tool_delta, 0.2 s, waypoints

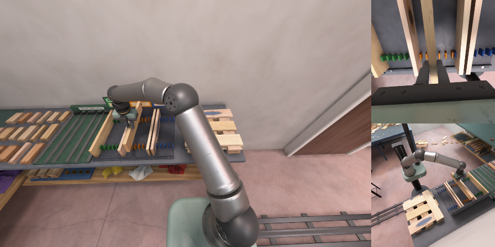R -319 554 474, -5 100 0, 100 5 4, 15. Base. Camera 739, 0 74 67, 100 0 0

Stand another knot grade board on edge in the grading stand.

R516461517505501500485 B500500500
